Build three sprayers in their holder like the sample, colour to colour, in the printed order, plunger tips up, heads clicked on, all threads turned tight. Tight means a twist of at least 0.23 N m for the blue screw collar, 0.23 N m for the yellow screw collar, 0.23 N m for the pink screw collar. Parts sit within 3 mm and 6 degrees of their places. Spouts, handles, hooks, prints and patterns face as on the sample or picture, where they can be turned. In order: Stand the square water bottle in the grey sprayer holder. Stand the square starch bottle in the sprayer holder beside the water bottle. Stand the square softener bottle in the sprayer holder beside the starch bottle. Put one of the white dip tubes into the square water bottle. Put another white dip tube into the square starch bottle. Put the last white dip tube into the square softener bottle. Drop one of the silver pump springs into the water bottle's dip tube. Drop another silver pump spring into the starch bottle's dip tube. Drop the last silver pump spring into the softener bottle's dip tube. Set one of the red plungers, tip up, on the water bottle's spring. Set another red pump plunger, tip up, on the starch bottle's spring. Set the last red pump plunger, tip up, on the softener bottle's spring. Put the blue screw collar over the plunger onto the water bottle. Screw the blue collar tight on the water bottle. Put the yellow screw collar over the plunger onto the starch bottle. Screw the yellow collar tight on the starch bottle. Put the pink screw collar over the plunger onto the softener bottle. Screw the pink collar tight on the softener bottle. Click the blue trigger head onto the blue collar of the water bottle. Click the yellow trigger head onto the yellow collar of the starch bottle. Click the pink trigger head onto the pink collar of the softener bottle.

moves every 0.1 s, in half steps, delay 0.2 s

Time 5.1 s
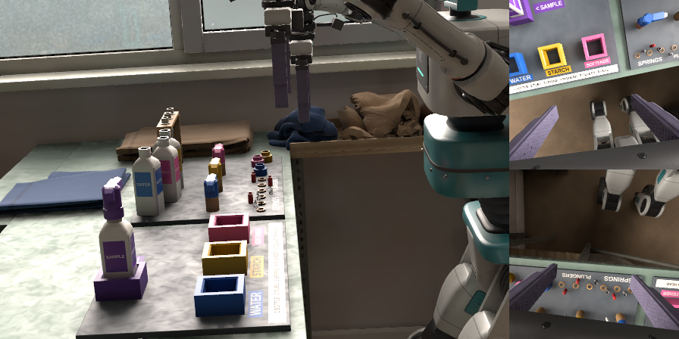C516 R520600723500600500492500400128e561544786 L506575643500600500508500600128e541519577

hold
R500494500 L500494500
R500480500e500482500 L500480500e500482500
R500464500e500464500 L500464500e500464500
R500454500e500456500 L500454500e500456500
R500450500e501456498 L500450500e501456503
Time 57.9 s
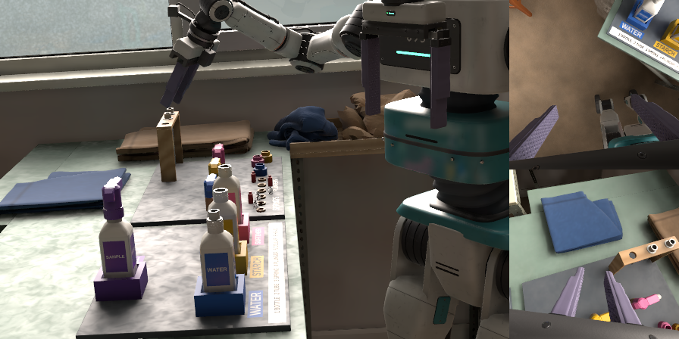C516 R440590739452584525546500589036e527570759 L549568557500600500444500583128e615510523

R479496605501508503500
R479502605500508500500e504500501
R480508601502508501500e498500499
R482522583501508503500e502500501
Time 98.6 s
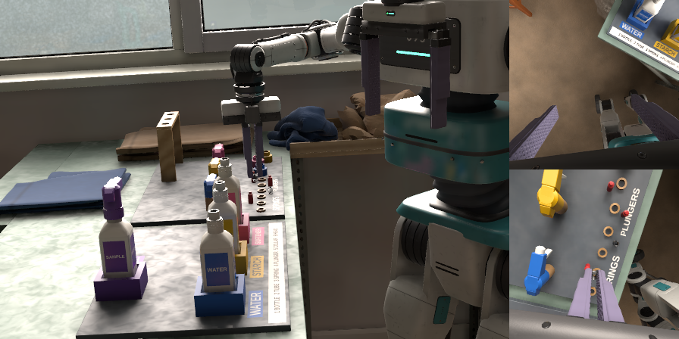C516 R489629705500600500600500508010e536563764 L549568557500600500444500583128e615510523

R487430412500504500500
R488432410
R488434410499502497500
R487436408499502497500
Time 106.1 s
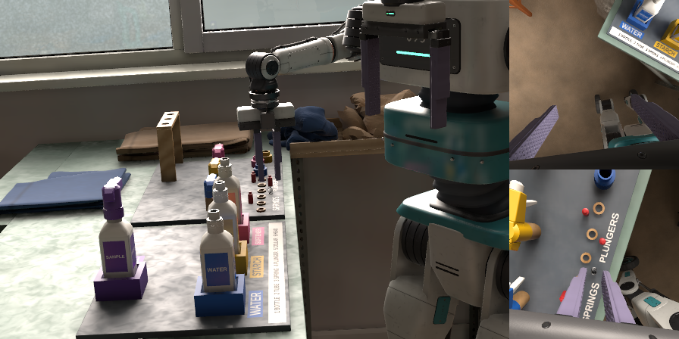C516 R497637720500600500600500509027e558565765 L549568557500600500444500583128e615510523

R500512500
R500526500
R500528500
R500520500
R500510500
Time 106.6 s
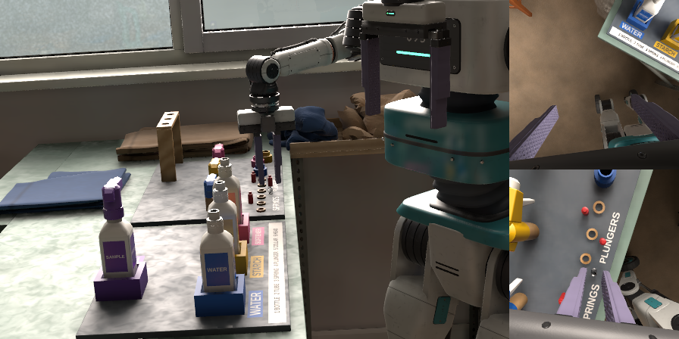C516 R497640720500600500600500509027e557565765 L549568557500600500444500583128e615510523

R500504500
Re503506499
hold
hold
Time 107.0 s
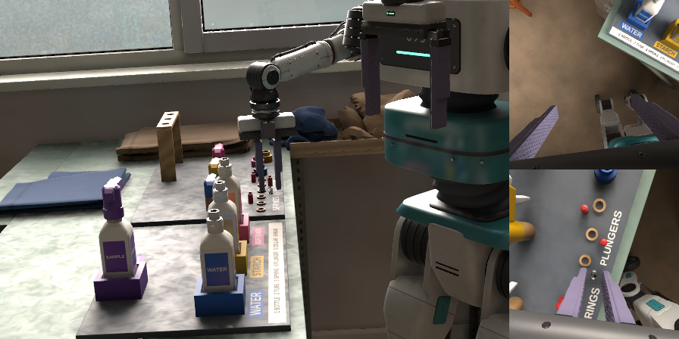C516 R497643720500600500600500509027e557565765 L549568557500600500444500583128e615510523

R500500500500500500482
hold
hold
hold
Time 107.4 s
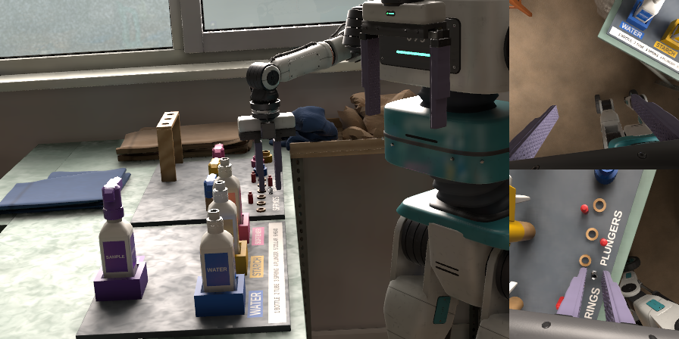C516 R497643720500600500600500509027e557565765 L549568557500600500444500583128e615510523

R500500500500500500497
hold
hold
R500484500
R499466497
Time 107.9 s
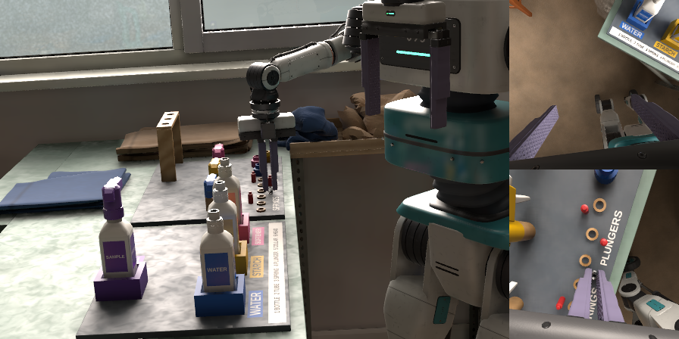C516 R497643720500600500600500509010e557565765 L549568557500600500444500583128e615510523

R495446479e481502499
R488430457500502500500e457502501
R480426437500504500500e422498497
R476432421
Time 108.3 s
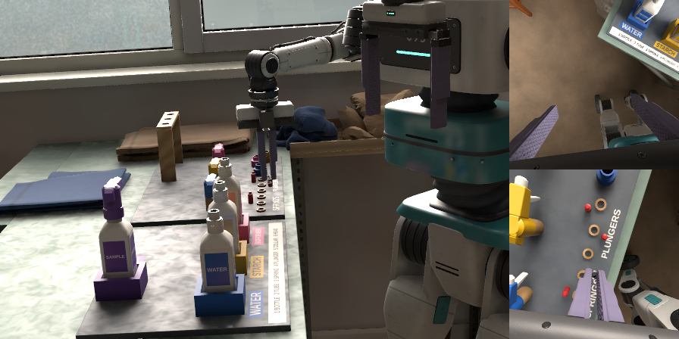C516 R496634717500600500600500509010e556565765 L549568557500600500444500583128e615510523

R472440413500504500500
R473442411
R473442409498504499500
R472444409498504499500
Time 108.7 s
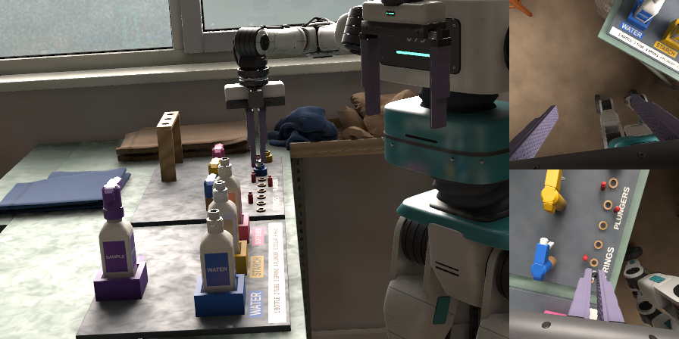C516 R491619700499600501600501506010e534562763 L549568557500600500444500583128e615510523

R471444411498504499500
R473444411498504499500
R473442411500504500500
R473444409500504500500e426440422
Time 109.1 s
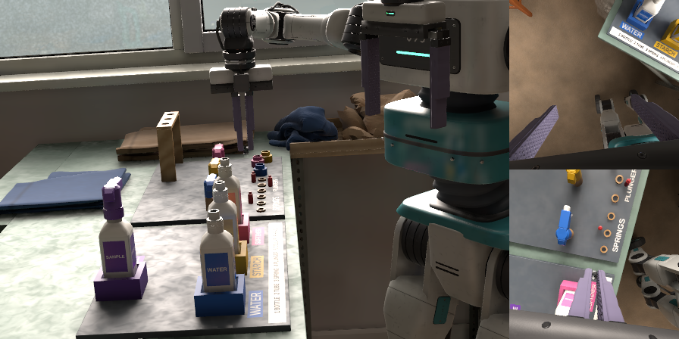C516 R485606680500600500600500503010e509551753 L549568557500600500444500583128e615510523

R472446409498504499500e440436419
R473452411
R478474426497502501500
R482498444499502502500
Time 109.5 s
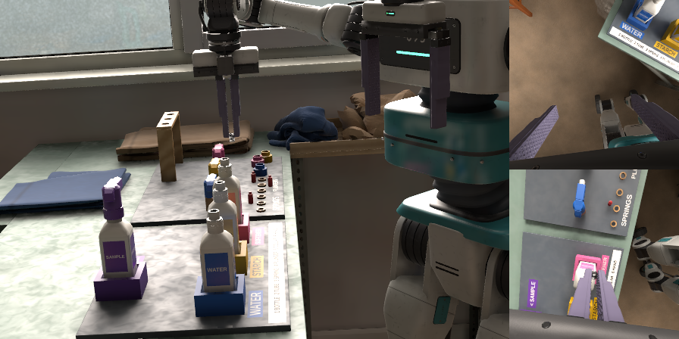C516 R478594660501600501600499500010e492537736 L549568557500600500444500583128e615510523

R489520471
R495530490
R499520497
hold
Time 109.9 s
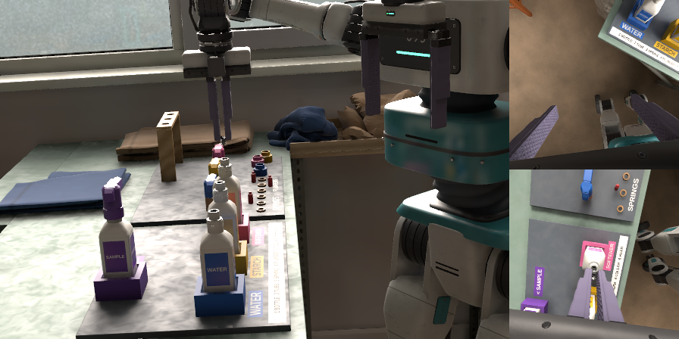C516 R475595650500600501600500498010e486532724 L549568557500600500444500583128e615510523

hold
R500500500
hold
R500504500
R500508500500502500500
R500510500
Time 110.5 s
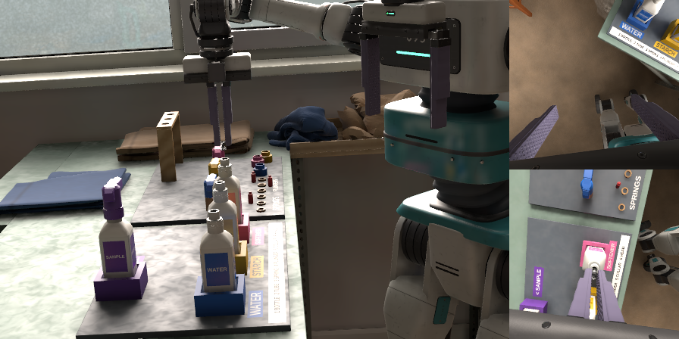C516 R475596650500600500600500499010e486533724 L549568557500600500444500583128e615510523

R500510500
R499512502
R501512503
R502512501
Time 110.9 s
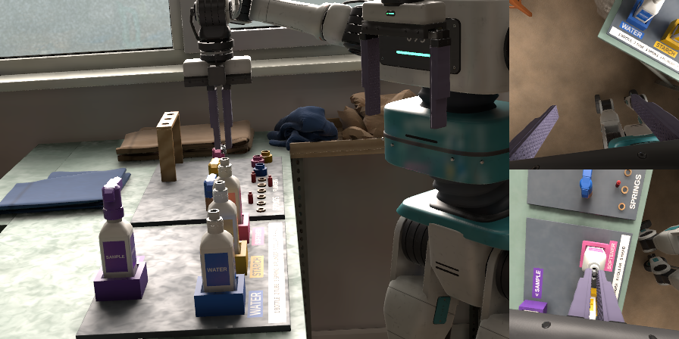C516 R475598650500600500600500498010e485534724 L549568557500600500444500583128e615510523

R500510500
R500510500
R500512500
R500510500
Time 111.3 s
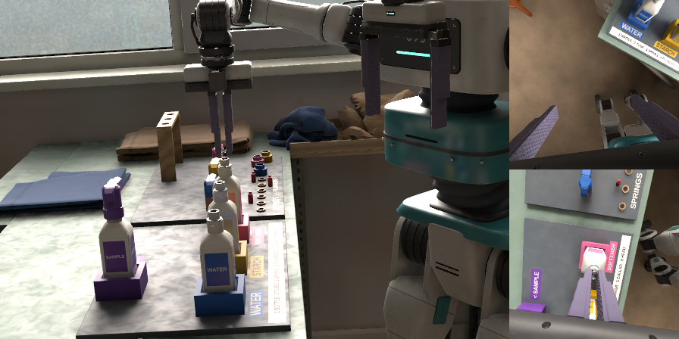C516 R475601650500600500600500498010e485535724 L549568557500600500444500583128e615510523

R500508500
hold
R500502500
hold
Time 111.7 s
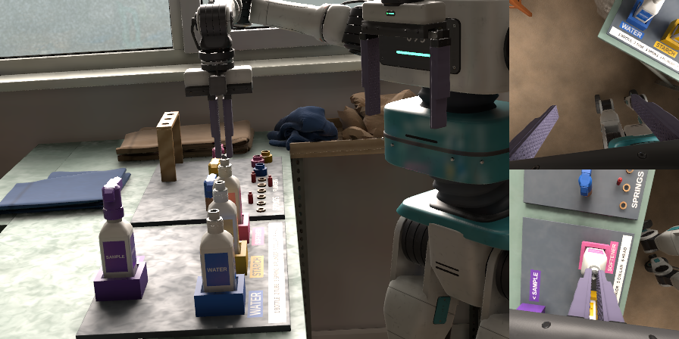C516 R475603650500600500600500498010e485536724 L549568557500600500444500583128e615510523

hold
R500500500500500500513
hold
hold
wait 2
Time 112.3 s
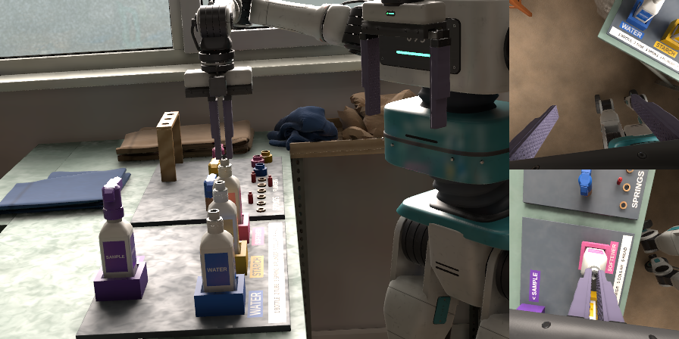C516 R475603650500600500600500498016e485536724 L549568557500600500444500583128e615510523

hold
hold
hold
R501486503
R503474510500498500504
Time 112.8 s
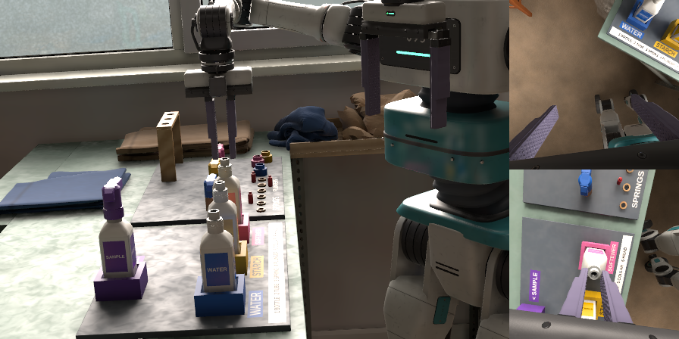C516 R475603650500600500600500498023e485536724 L549568557500600500444500583128e615510523

R506480530
R508496554500496500500
R512518577498496499500
R516536589500496500500
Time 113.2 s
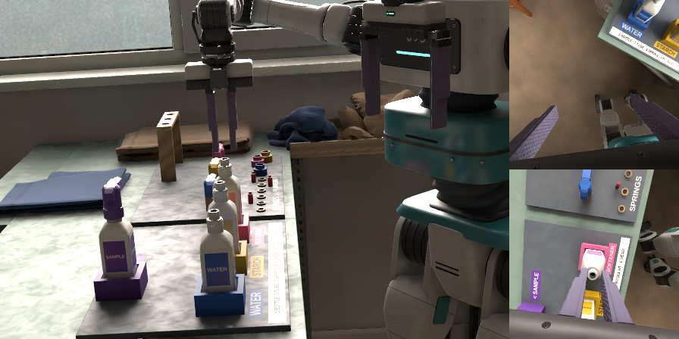C516 R476600653500600500600500499023e487536727 L549568557500600500444500583128e615510523

R519546594501494498500
R518548592501494498500
R518550592502496501500
R517550593502496501500
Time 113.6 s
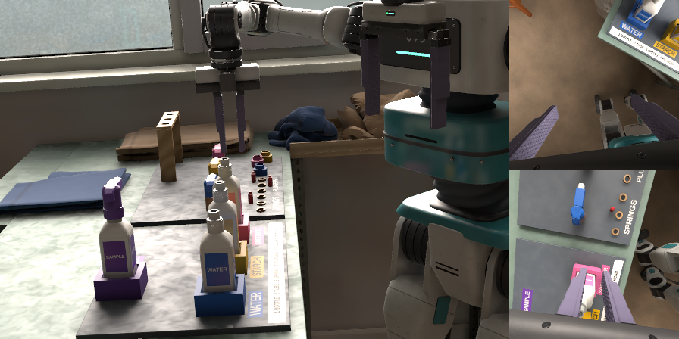C516 R479606672500600499600500502027e499545744 L549568557500600500444500583128e615510523

R516552591502494501500e593548553
R515556586502494501500e593544543
R514564571500496500500e583532530
R510570555501496498500e559516519
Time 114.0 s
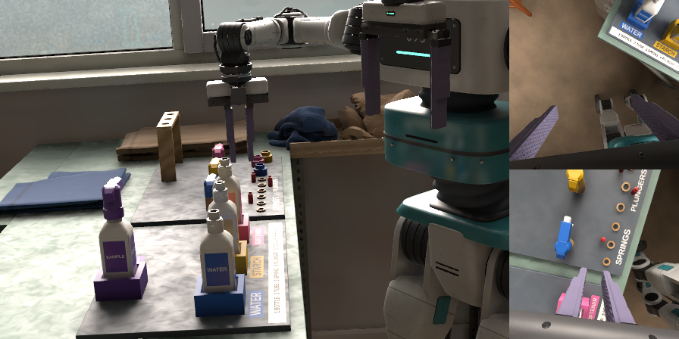C516 R483618692500600500600500506027e519556758 L549568557500600500444500583128e615510523

R505558532
R502542511
R499522502
hold
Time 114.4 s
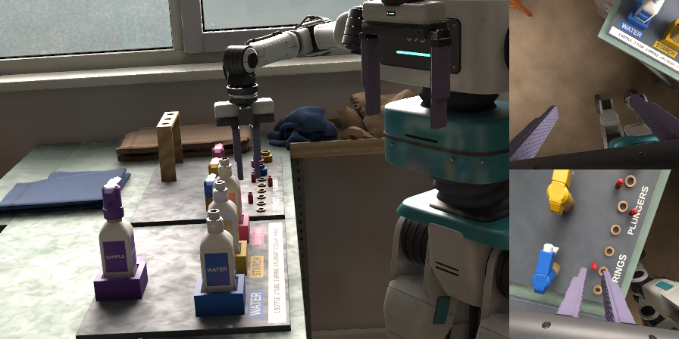C516 R486632704501600499600499509027e532560763 L549568557500600500444500583128e615510523

hold
hold
R499516497
R499532497
R500536500
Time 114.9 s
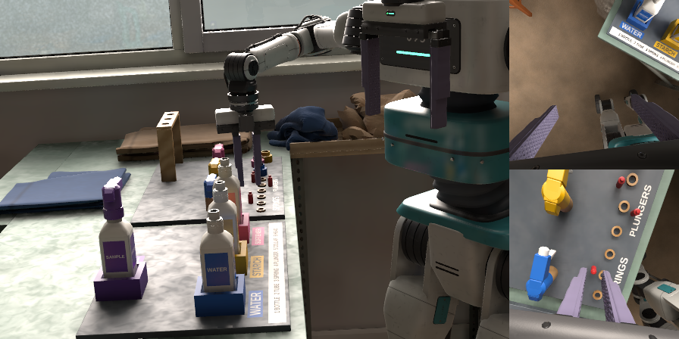C516 R486634704501600500600499509027e532560763 L549568557500600500444500583128e615510523

R500530500
R500516500499500502500
R500506500
hold
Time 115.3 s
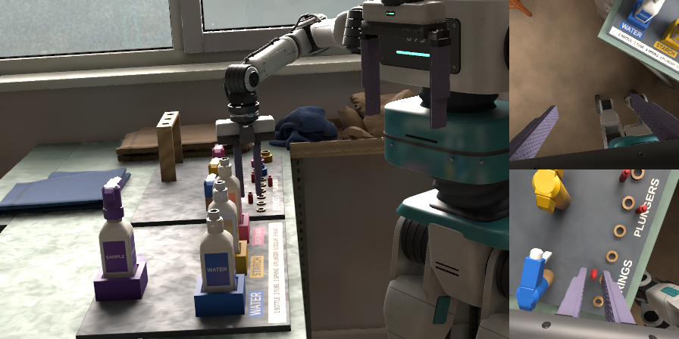C516 R486641704501600500600499509027e530558763 L549568557500600500444500583128e615510523

hold
R500498500500500500480
hold
R500500500
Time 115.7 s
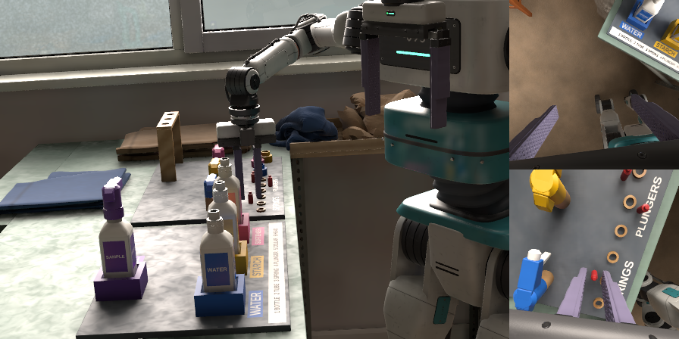C516 R486642704500600500600500509027e530558763 L549568557500600500444500583128e615510523

hold
hold
hold
hold
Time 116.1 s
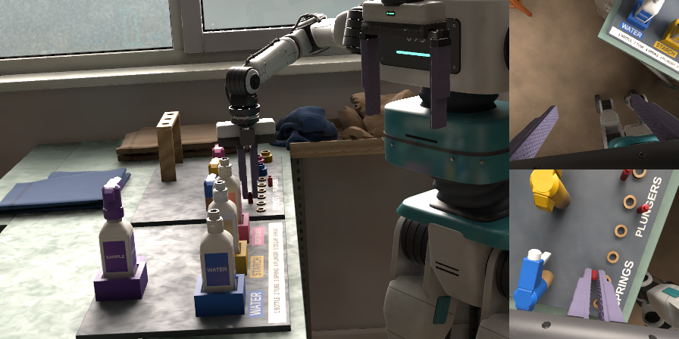C516 R486642704500600500600500509010e530558763 L549568557500600500444500583128e615510523

hold
R500486500e504508499
R501468496e506510500
R504446478e492504497
R509430457500502500500e470498489
R513430435
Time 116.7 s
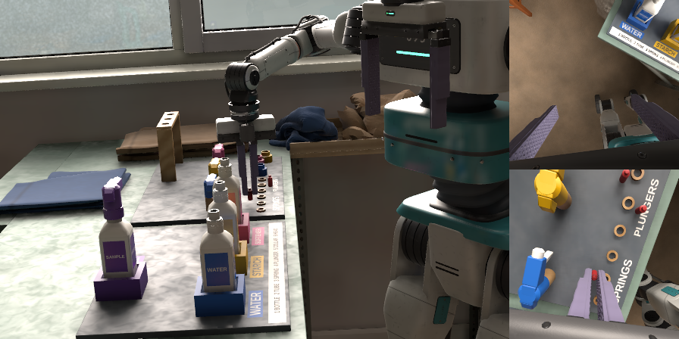C516 R486640704500600500600500509010e531560763 L549568557500600500444500583128e615510523

R515438418501502498500
R514444409501502498500
R511446406
R507448405498502499500
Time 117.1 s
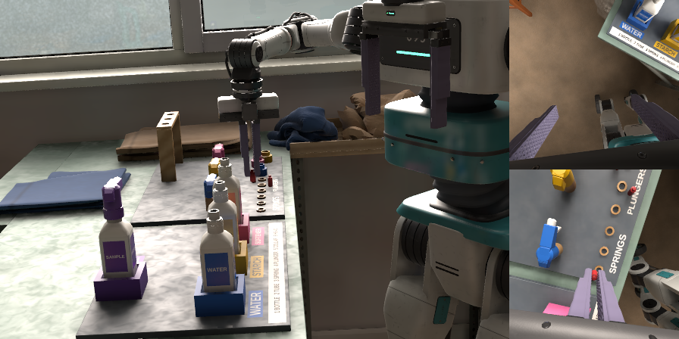C516 R488624691500600500600500508010e519556759 L549568557500600500444500583128e615510523

R505448404498504499500
R503448403e423438414
R502452403498502499500e435436410
R500458400498502499500
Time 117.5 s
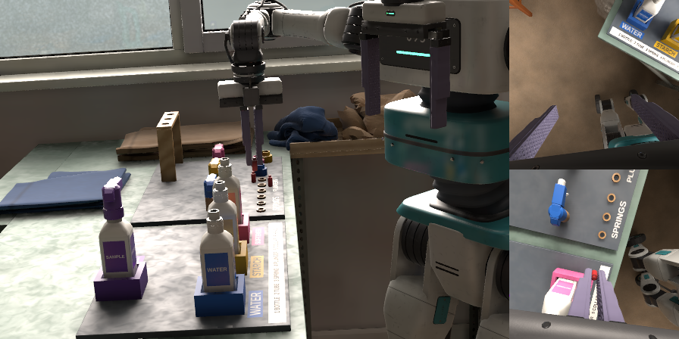C516 R490612670500600501600500506010e498545744 L549568557500600500444500583128e615510523

R497464397498502499500
R494472395
R494476395498502499500
R492478393e481468395
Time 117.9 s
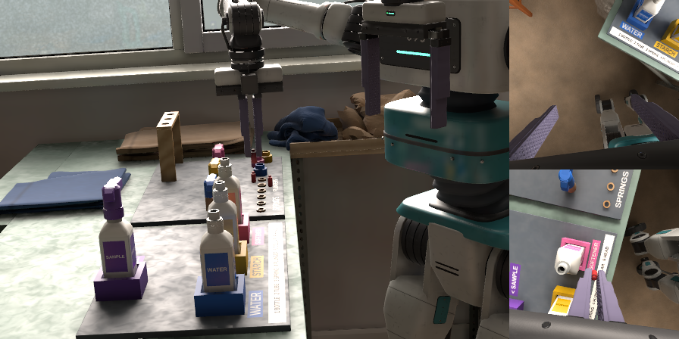C516 R490602648500600501600500504010e485532722 L549568557500600500444500583128e615510523

R488480393497502501500e489472396
R485478395499502502500e497478399
R485478396499502502500
R481478395497502501500
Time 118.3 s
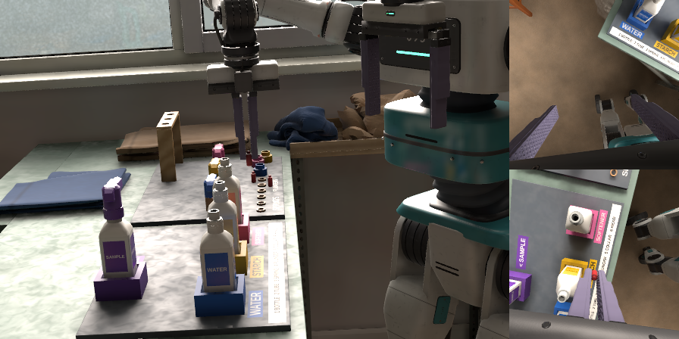C516 R487597624501600500600499503010e480525698 L549568557500600500444500583128e615510523

R478480396497504501500
R474480397
R472480396e530496400
R468484397499502502500
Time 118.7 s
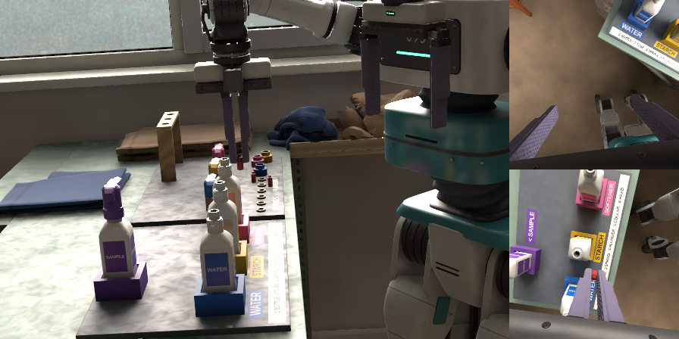C516 R484593601501600501600499501010e481523676 L549568557500600500444500583128e615510523

R465488402
R466504417497502501500
R472520437
R481532465499502504500
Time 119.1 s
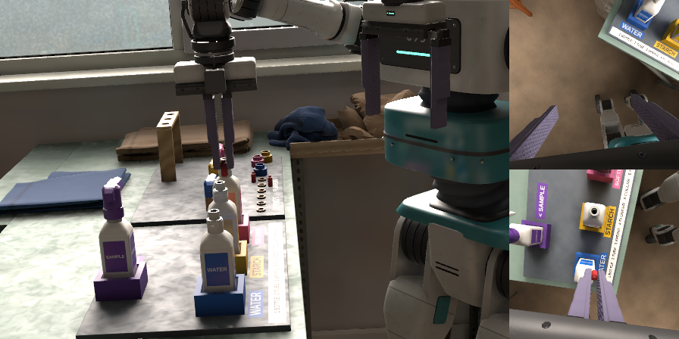C516 R478589581501600501600499499010e489525652 L549568557500600500444500583128e615510523

R490534488
R494522500
hold
hold
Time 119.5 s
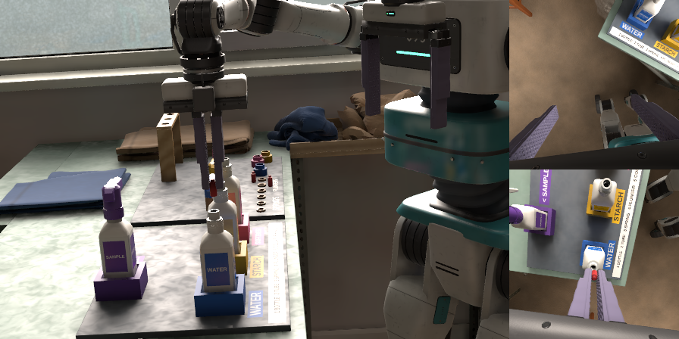C516 R474594569500600500600500498010e495531641 L549568557500600500444500583128e615510523

hold
R499508502
R499516502
R498518499
R498516499
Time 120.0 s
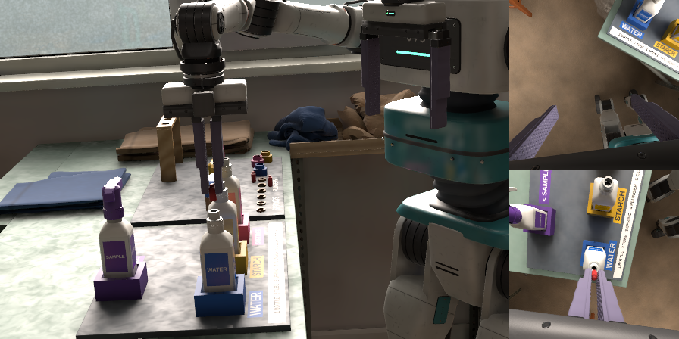C516 R473596569500600500600500498010e494532642 L549568557500600500444500583128e615510523

R500514500
R500512500
R500512500
R500510500
